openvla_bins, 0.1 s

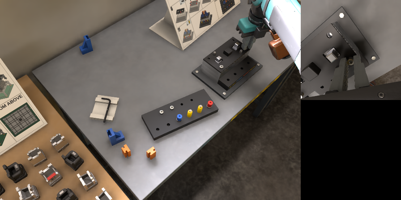R 355 -202 997, 1 54 84, 95 -26 16, 12. Camera 823, 0 -54 -84

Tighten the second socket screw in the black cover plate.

128 128 128 128 129 129 0
